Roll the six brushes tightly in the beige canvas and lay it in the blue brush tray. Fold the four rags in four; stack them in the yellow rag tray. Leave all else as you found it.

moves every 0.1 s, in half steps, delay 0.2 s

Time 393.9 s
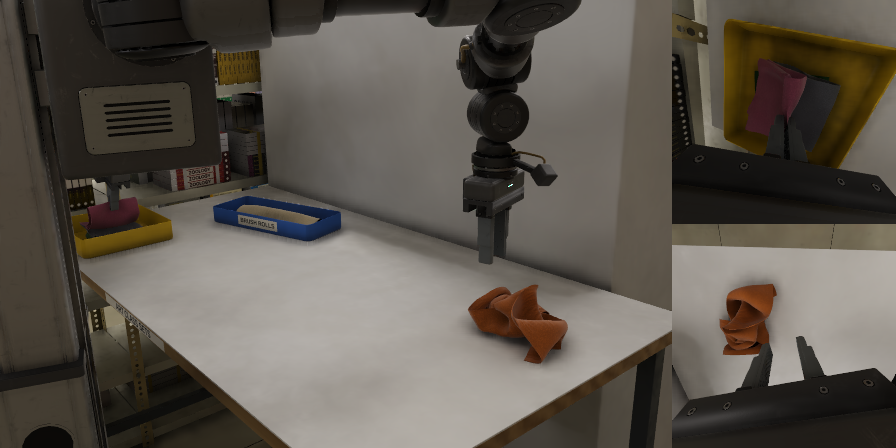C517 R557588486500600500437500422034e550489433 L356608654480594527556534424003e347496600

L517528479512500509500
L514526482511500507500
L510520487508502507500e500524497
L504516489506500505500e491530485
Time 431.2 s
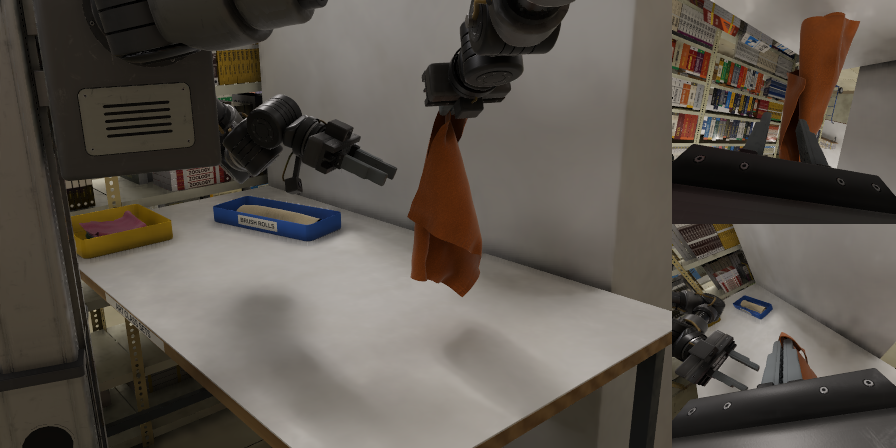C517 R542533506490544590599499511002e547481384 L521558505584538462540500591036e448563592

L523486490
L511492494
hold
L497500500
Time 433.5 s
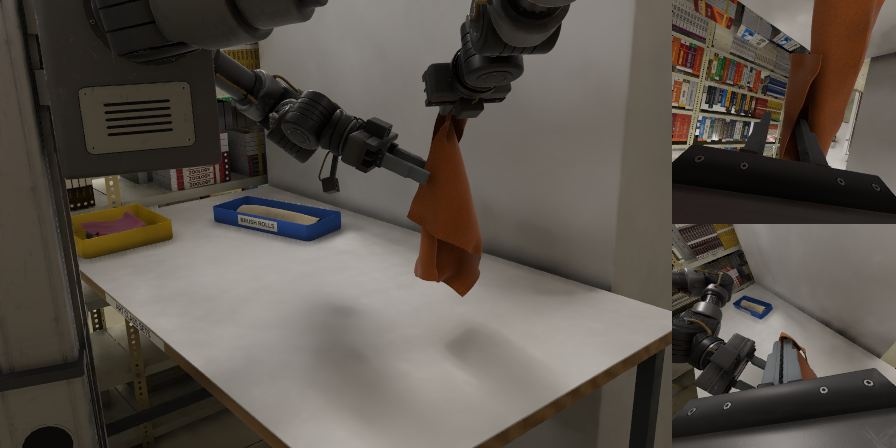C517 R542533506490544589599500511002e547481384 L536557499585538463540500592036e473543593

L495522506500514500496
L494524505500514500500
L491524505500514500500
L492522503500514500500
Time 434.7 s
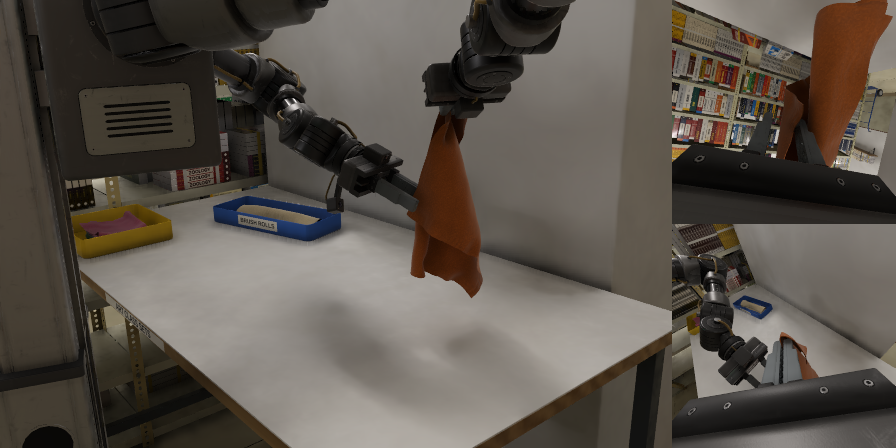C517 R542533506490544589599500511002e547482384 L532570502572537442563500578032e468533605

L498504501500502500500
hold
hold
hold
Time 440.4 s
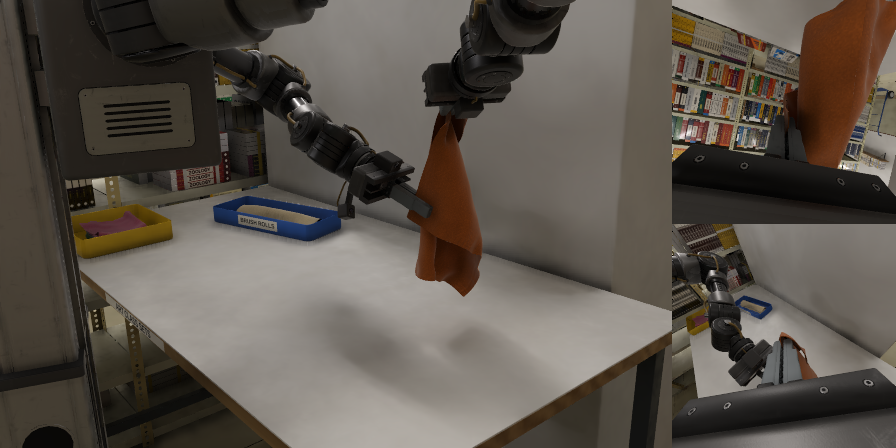C517 R542533506492544589600500509002e547481384 L536572500569538438566500575002e471531604

R494504492491538502500 L479492516509502508500
R494504492490540503500 L479494516507504509500
R495504491488540501500 L481492515507504509500
R495506491488540501500 L481494515507504509500
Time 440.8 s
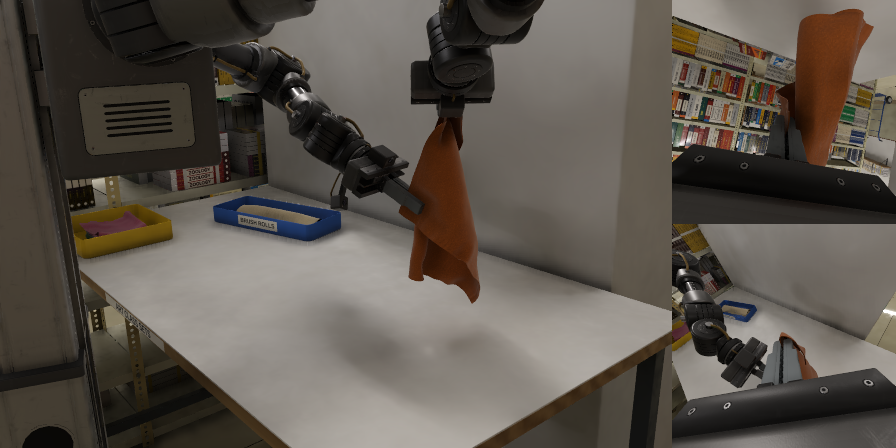C517 R541534504510549587599501488002e547477386 L532571503567544440567500574002e471526607

R494506495488538501500 L479494516509502508500
R491506495490538503500 L479494516509502508500
R491506495489538506500e467384634 L479492516506502508500
R492506493489538509500e444374653 L481492515507504509500
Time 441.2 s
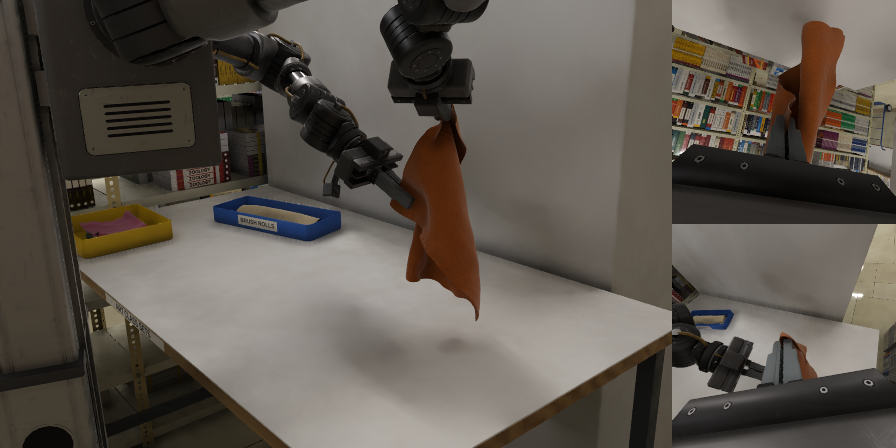C517 R540535503531555577593501462002e548467398 L529570506562551441569500572002e471519609

R494506495487538510500e423376661 L480492513507504509500
R494508495487538513500e406392659 L481490515510502510500
R494508492487538513500e399414641 L479492516510502510500
R493508491487540513500e403436623 L480490513510502510500
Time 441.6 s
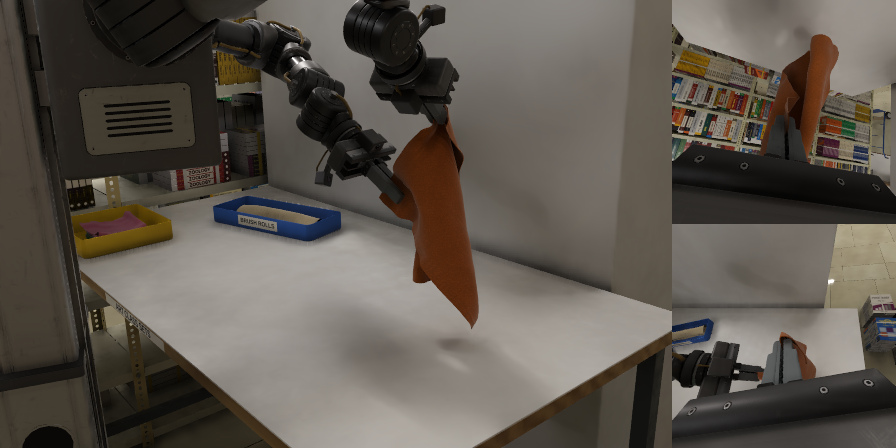C517 R538536502547563562579503438002e535441432 L524568509558558443570500571002e472510611

R491508492489540511500e422464598 L480492513511504511500
R489510493489538511500e444484574 L481490512511504511500
R489510493489538511500e465500553 L483490513511504511500
R489510493490538513500e481508540 L483490513510502510500
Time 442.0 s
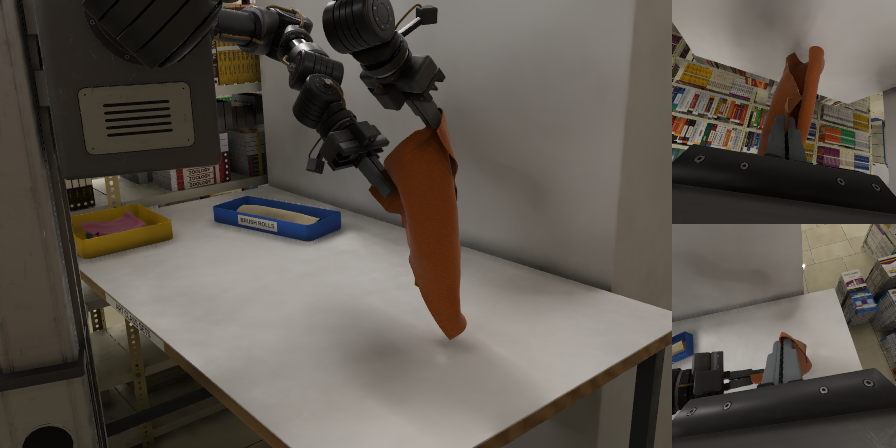C517 R537537501554570546563503422002e522432449 L521567512553565446571500570002e474503611

R489510493493538513500e495514526 L481490512512502509500
R488510494494536515500e505518516 L480490513513502510500
R488510494495536516500e507516509 L480490513511504511500
R488510494498536520500e505508506 L483488513511504511500
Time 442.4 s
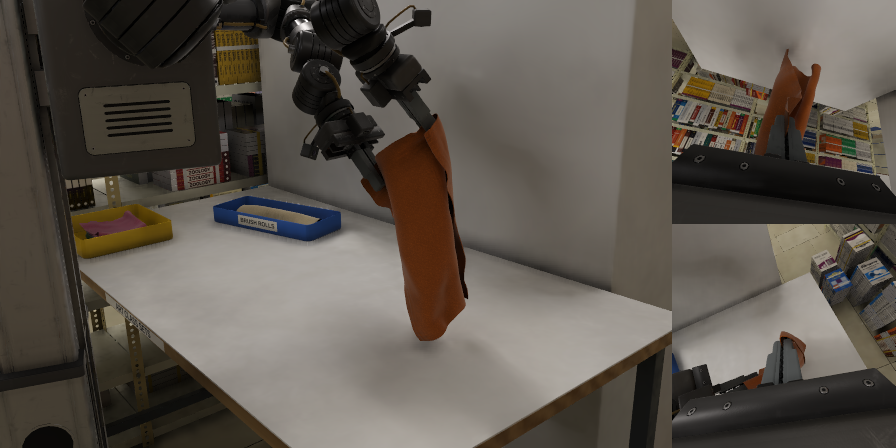C517 R535539499557578527541501409002e517433457 L517565515548572450572500569002e477493610

R488510494499536518500 L483488513511504511500
R488510497500536520500 L481488515513502510500
R486510495500536520500 L480488513511502511500
R486510495500536520500 L480488513513504513500e512442476
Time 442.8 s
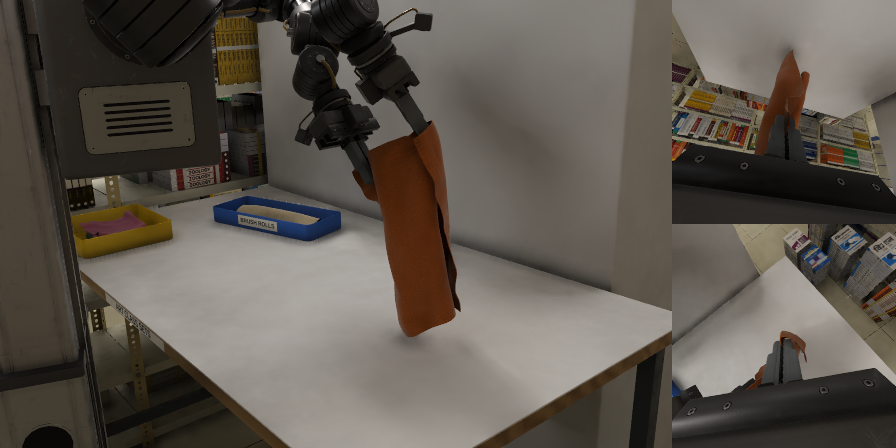C517 R533541498552585511517503402002e518435459 L514563517541579455574500567002e479483607

R486510495499534518500 L481486512514504512500e512444476
R486510495499534518500 L481486512514504512500e510446474
R486508495499534518500 L481486512514502512500
R486510495500534520500 L480486513514504512500
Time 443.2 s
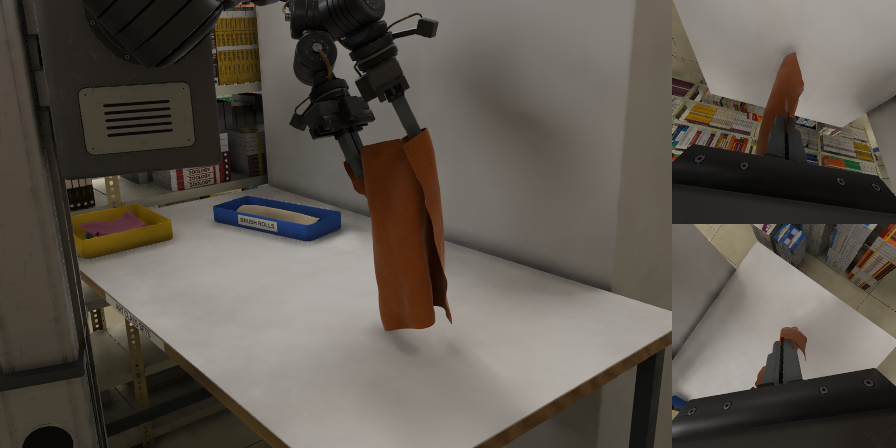C517 R530543498542591500493503400002e520437459 L510560520534586461575500566002e481473603

R486510495503536520500 L480486513514504512500
R486510495508536519500 L479486512515504513500
R485510497509534518500 L480486510515502513500
R485510497511534517500 L480486510515504513500
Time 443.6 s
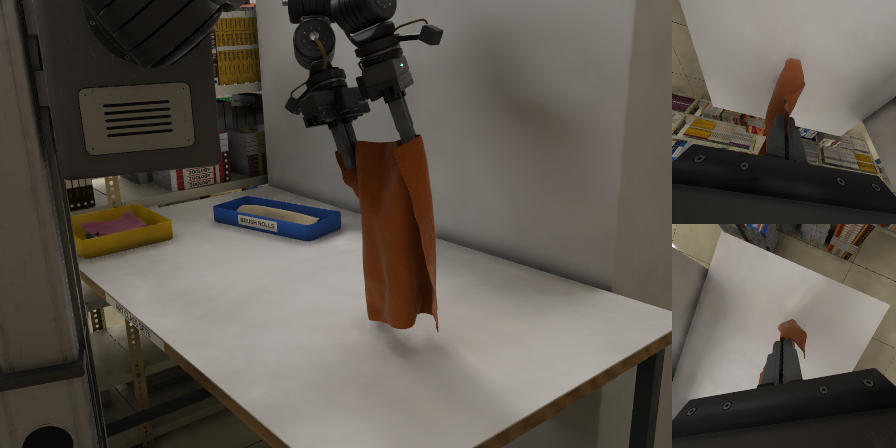C517 R527545497528596492469501405002e523440457 L506557523527591469577500564002e483464598

R484510495512534516500 L479486509514504512500
R484508495513534517500e529514465 L479486509514504512500
R483510498513534517500 L479486509515504513500
R483510498512534519500 L481486508517504512500
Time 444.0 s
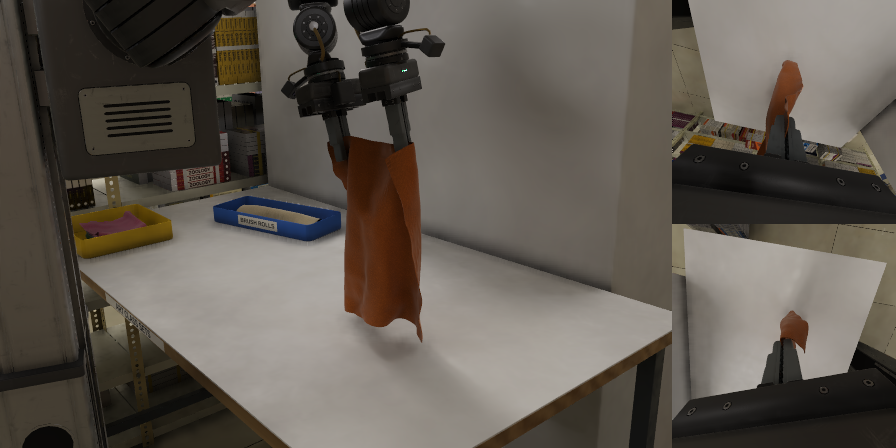C517 R524547496515599494447503415002e529444452 L502555525518596478578500563002e484456593

R485510497512532519500 L479486506517504512500
R485508494512532516500 L479486506516504511500
R488508497510526513500 L484488505513502510500
R489506499507520509500 L488492504509502508500
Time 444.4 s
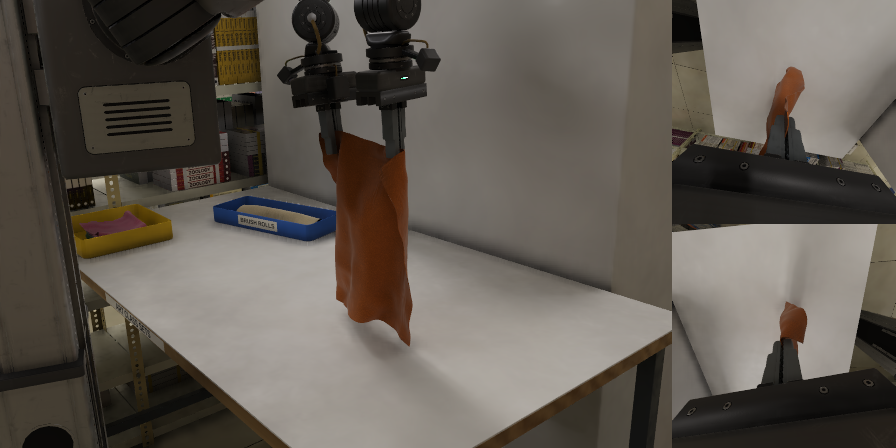C517 R521549496502600500429502430002e535448444 L498552527509599488580500561002e485449586

hold
R498500501501504502500 L497498502
hold
hold
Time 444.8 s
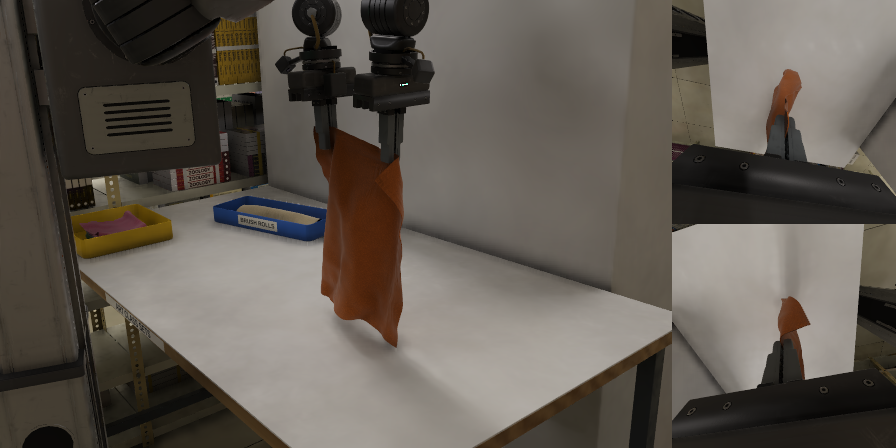C517 R519550495496600506420500440002e539451439 L495550527504600495580500560002e486445581

R499500498
hold
L500500500
hold
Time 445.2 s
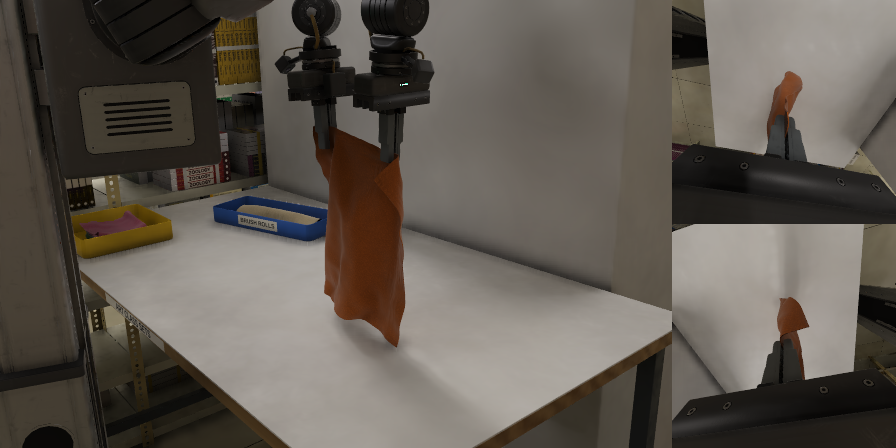C517 R519550495496600506420500441002e539451439 L495550528504600494580500560002e486445581

hold
hold
hold
hold
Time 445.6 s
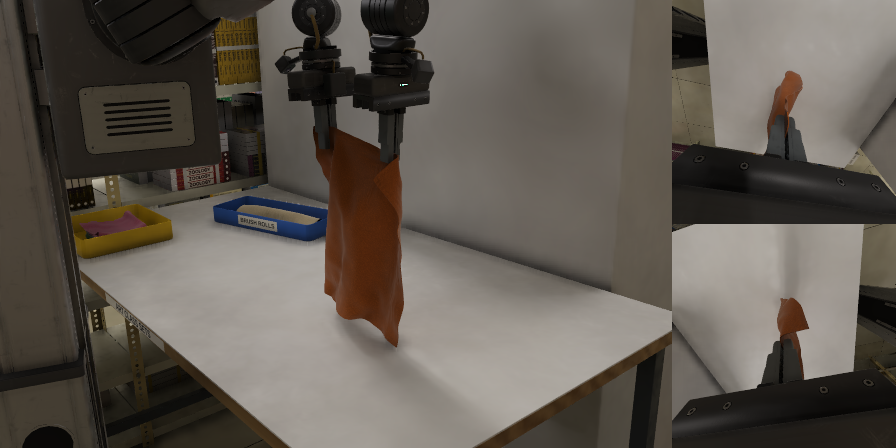C517 R519550495496600506420500440002e539451439 L495550528504600494580500560002e486445581

hold
hold
hold
hold
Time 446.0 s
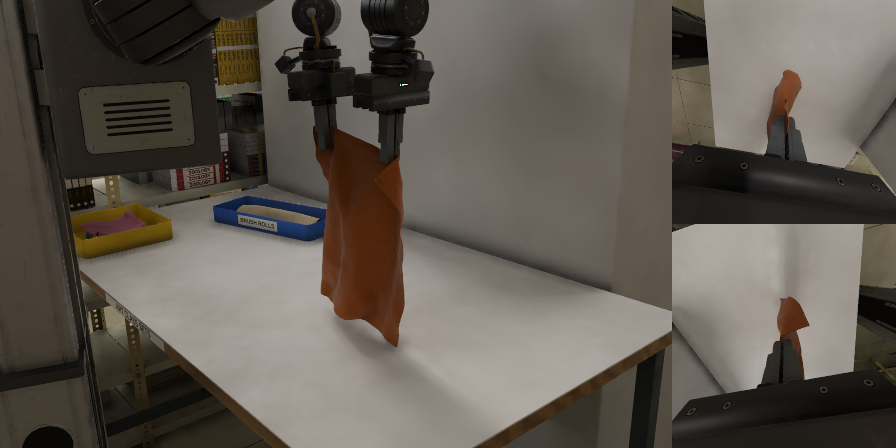C517 R519550495496600506420500440002e539451439 L495550528504600494580500560002e486445581

hold
hold
hold
R501496502 L500496503
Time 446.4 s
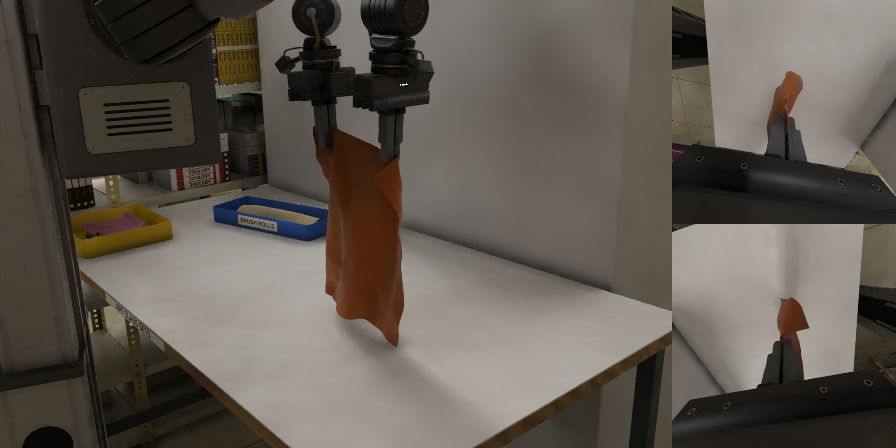C517 R519550495496600506420500440002e539451439 L495550528504600494580500560002e486445581

R503494500 L501494504
R504490502499500498500 L501490507501500502500
R504488502496500498500 L499488508504500502500
R505488504 L499488508
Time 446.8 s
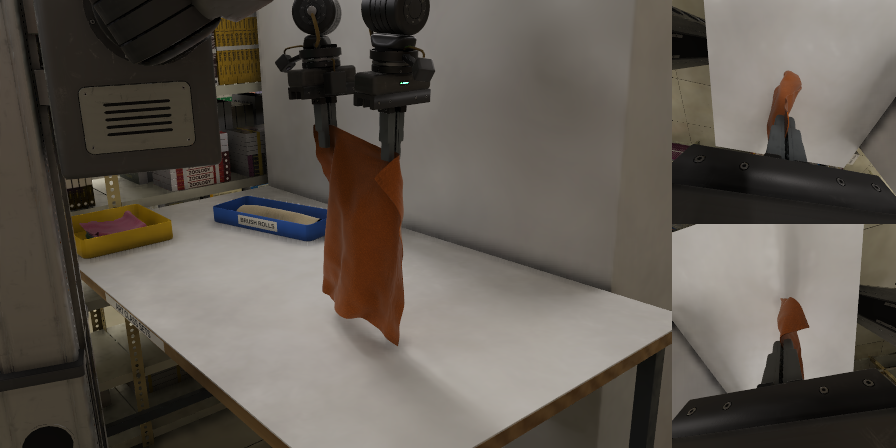C517 R519550495496600506420500440002e539451439 L495550528504600495580500560002e485445582

R507488502496500498500 L500488510504502502500
R507488502 L500488510
R506488501498502497500 L500486510502500503500
R504490499498502497500 L499490508
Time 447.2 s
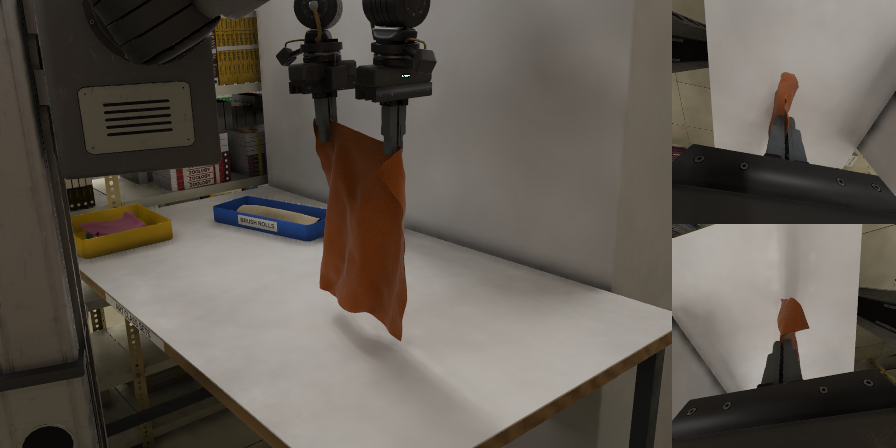C517 R520547496497600504420500440002e538449440 L496547530503600497581500559002e484443582

R504492499 L499492508
hold
hold
hold
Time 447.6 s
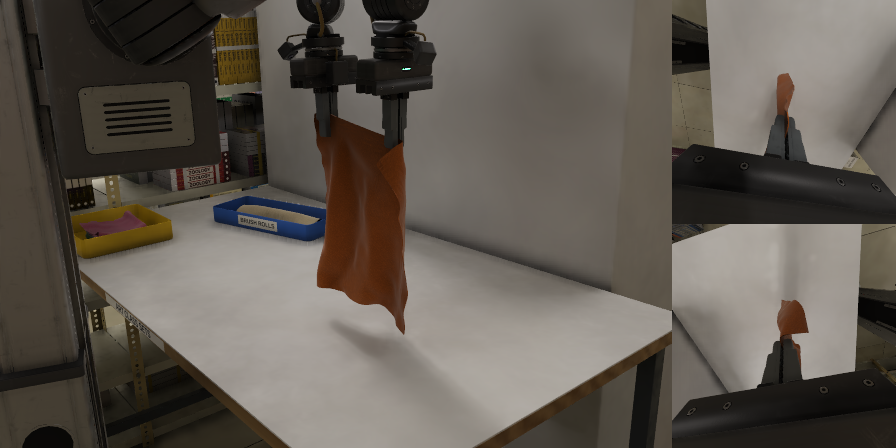C517 R521545497498600503419500441002e536448441 L496545531502600497580500559002e482442583

hold
hold
hold
hold
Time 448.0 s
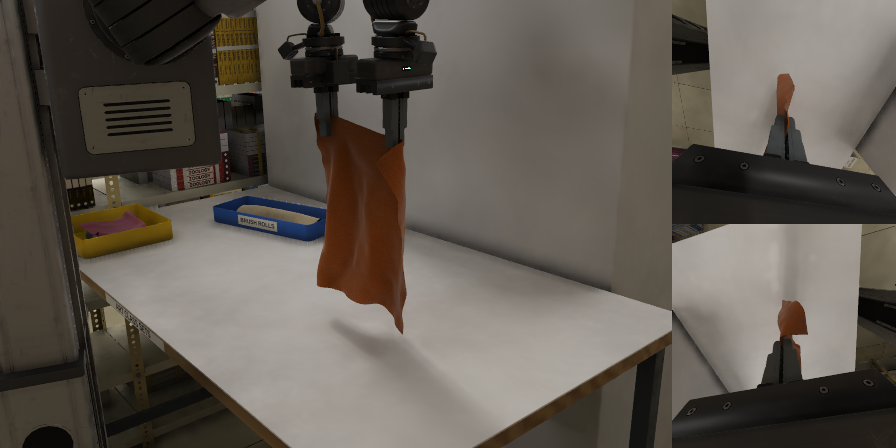C517 R521545497498600503419500441002e536447441 L496545531501600497580500559002e482442583

hold
hold
hold
hold
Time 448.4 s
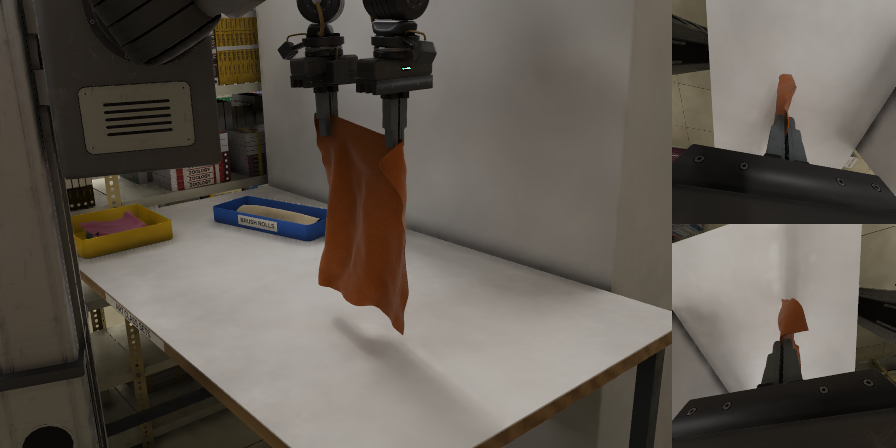C517 R521545497498600503419500441002e536447441 L496545531502600497580500559002e482442583

hold
hold
hold
hold
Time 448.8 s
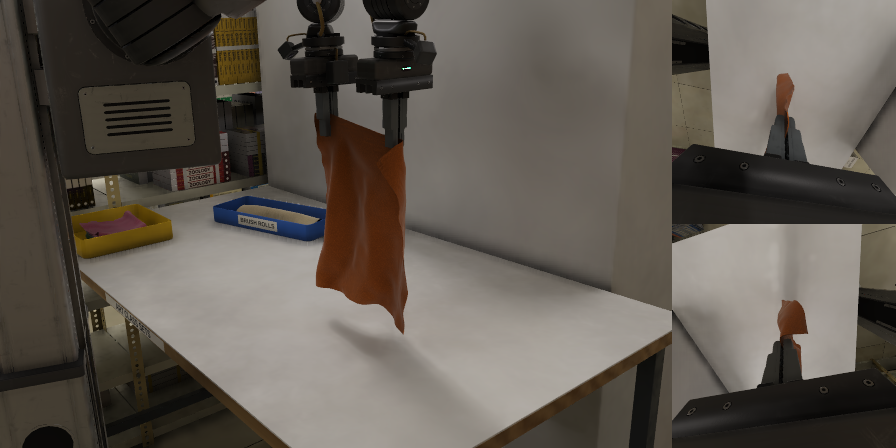C517 R521545497498600503419500441002e536447441 L496545531502600497580500559002e482442583

hold
hold
hold
hold
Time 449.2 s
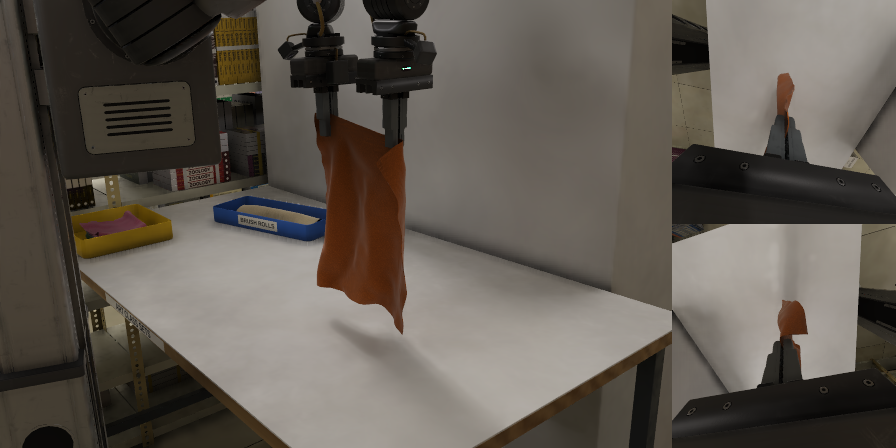C517 R521545497498600503419500441002e536447441 L496545531501600497580500559002e482442583

hold
hold
hold
hold
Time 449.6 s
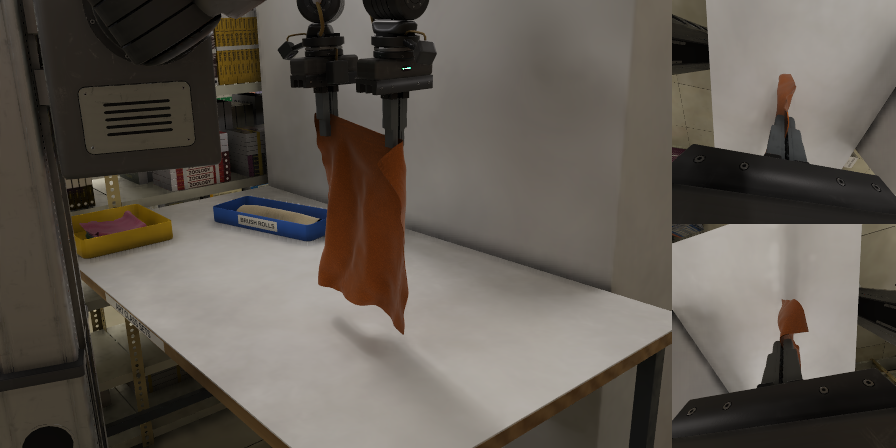C517 R521545497498600503419500441002e536447441 L496545531502600497580500559002e482442583

hold
hold
hold
hold
hold
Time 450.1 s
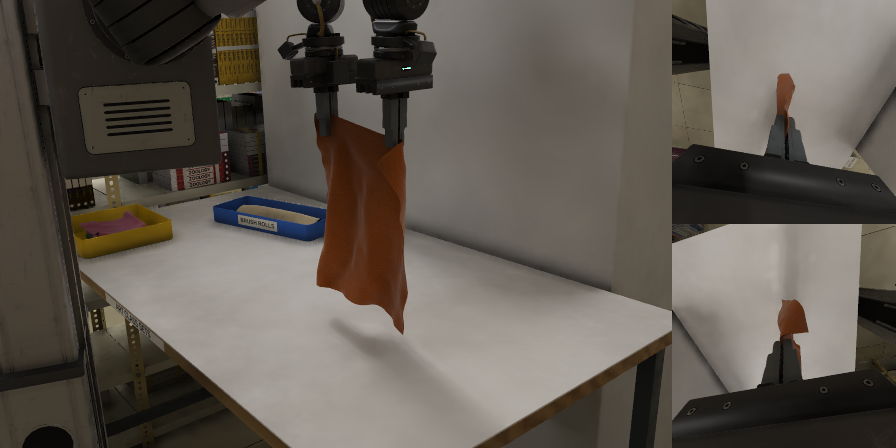C517 R521545497498600503419500441002e536447441 L496545531502600497580500559002e482442583

hold
R496502488496502501500 L492500496500502503500e498494494
R488502479495502504500 L486500488498504504500
R478500469494504505500 L478502479496504505500
R473500462495504506500 L475502471496504508500
R469502460493506508500e502496486 L473504468495506509500
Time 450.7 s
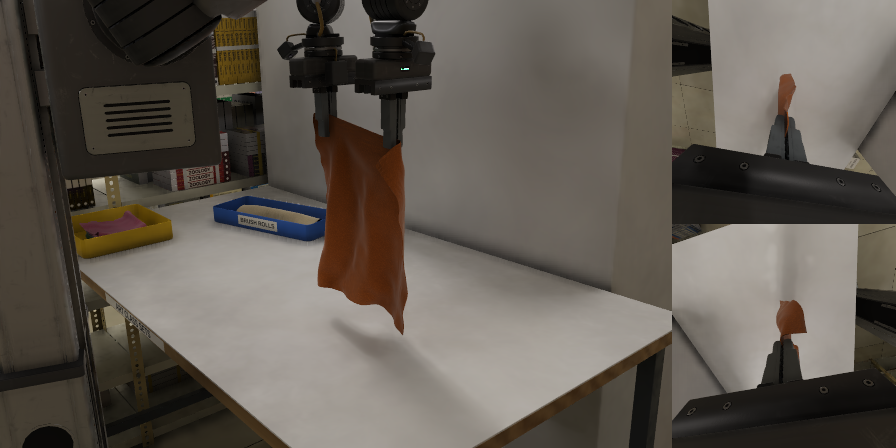C517 R520545496497600502419499441002e536448440 L495545530500600497581502558002e482441582

R469502460492506509500 L473504468495506509500
R471500462492506509500 L473504468493506511500
R469500463495506509500 L474504470493506511500
R467500465495506509500 L474504470492506509500
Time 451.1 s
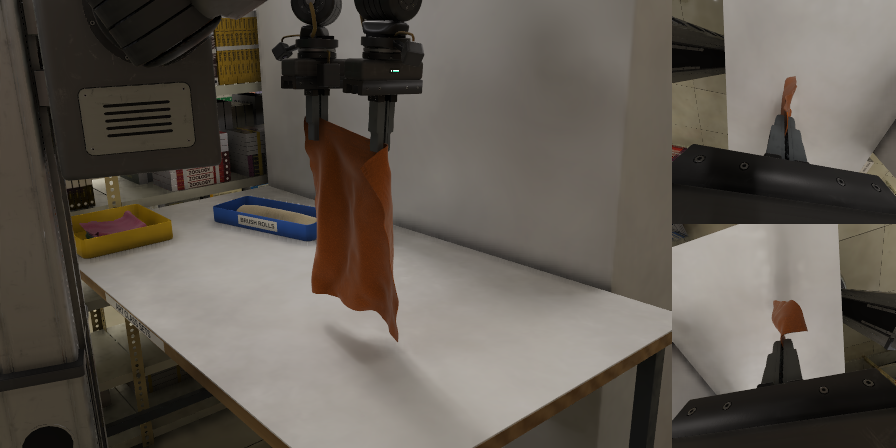C517 R514545489492600499417493444002e537447437 L490546524495600494583508556002e485442579

R466502463493506511500 L473504468493508508500
R466500466492504509500 L471502469495506509500
R466500466492506509500 L470502470495506509500
R464500467495504509500 L470502470493506511500
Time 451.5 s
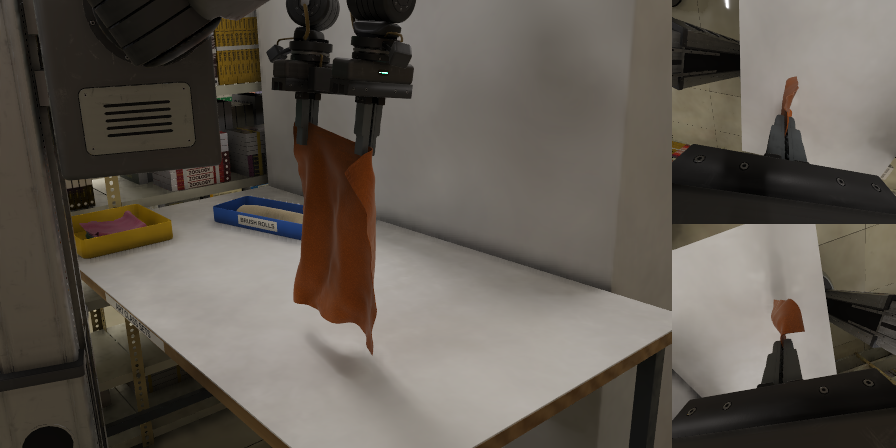C517 R507545482485599495416484448002e539448433 L485547517488599489585516551002e488444576

R463502468494504512500 L468504472493506511500
R464500470494504512500e506504488 L468504472494504512500e513508487
R464500470493504511500 L468502472494504512500
R465500471493504511500 L468502475493506511500
